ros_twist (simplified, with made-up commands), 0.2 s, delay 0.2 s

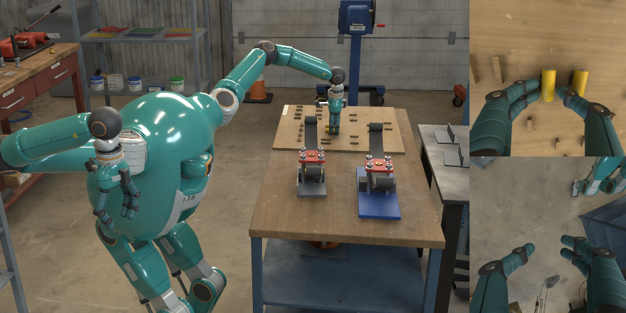R 267 -460 233, 0 0 -100, 0 100 0, 40, tips 0 -29 145, 12 28 146, -12 28 146. L 289 742 33, -5 10 -99, -38 92 11, 27, tips 0 22 146, 12 -22 146, -12 -22 147. Base. Camera 1116 -1247 886, -50 76 -41, 84 54 -4

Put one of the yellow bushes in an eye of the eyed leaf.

right_twist: {linear: {x: 0.000, y: 0.000, z: 0.000}, angular: {x: 0.00, y: 0.00, z: 0.00}}
right_gripper: {position: 0.041}
right_thumb: {thumb_x: 0.000, thumb_y: 0.000, thumb_z: 0.000}
right_index: {index_x: 0.000, index_y: 0.000, index_z: 0.000}
right_middle: {middle_x: 0.000, middle_y: 0.000, middle_z: 0.000}
left_twist: {linear: {x: 0.000, y: 0.000, z: 0.000}, angular: {x: 0.00, y: 0.00, z: 0.00}}
left_gripper: {position: 0.013}
left_thumb: {thumb_x: 0.000, thumb_y: -0.006, thumb_z: 0.000}
left_index: {index_x: 0.000, index_y: 0.008, index_z: 0.000}
left_middle: {middle_x: 0.000, middle_y: 0.015, middle_z: 0.000}
cmd_vel: {linear: {x: 0.000, y: 0.000}, angular: {z: 0.00}}
